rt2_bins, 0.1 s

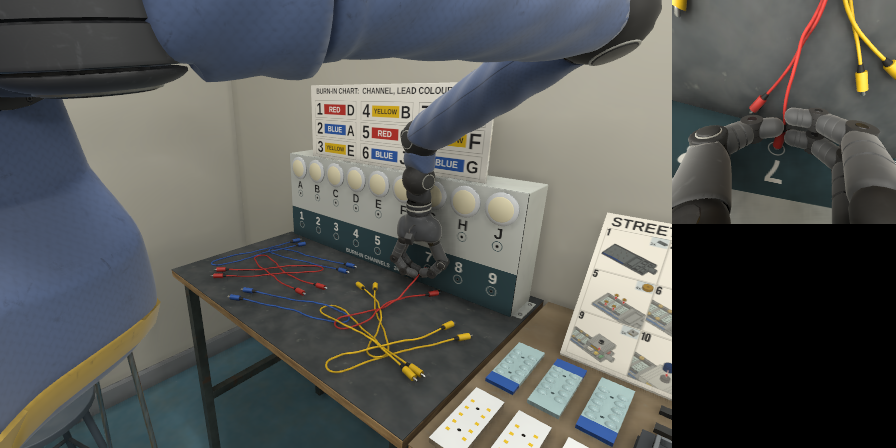R 799 -401 47, 11 -5 -99, 24 97 -2, 0, tips 0 -12 159, 15 10 159, -15 11 162. Base. Camera -148 -495 511, 89 31 -33, 32 -95 -1

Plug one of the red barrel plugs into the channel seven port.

0 128 128 128 128 128 128 255 128 128 128 128 128 128 128 128 128 128 128 128
